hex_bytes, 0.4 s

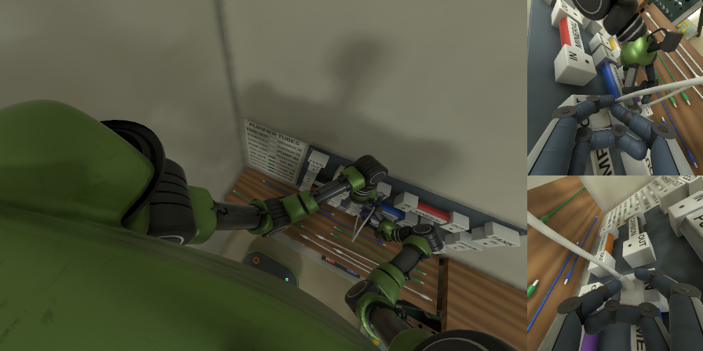R 455 802 253, -52 37 77, 11 -86 50, 0, tips 0 0 140, 12 35 146, -12 -21 98. L 443 676 259, 71 71 0, -65 65 -40, 0, tips 0 3 140, 12 -9 144, -12 22 98. Base. Camera 1795, 0 87 49, 100 0 0

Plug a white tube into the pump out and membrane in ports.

800800800800800800FFF8007EA81E8008008008008008007FF802803800800800FFF8008C186980060386B800800800800800800
